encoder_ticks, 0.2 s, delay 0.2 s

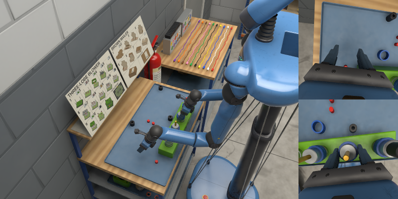R joints -41 -8 112 -12 -87 -144, 386 -14 117, 35 3 -94, 6 -100 0, 57. L joints 20 1 103 10 -81 156, 513 329 127, 42 -4 -91, -8 -100 0, 58. Torso joints 809. Base. Camera 41 1214 1557, 30 -63 -71, -91 -41 -2
1587,1952,3322,1913,1058,407,57,2273,2057,3218,2167,1129,3822,58,809,0,0,2048

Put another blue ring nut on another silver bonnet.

1587,1951,3312,1913,1069,409,51,2273,2058,3217,2167,1129,3822,58,809,0,0,2048
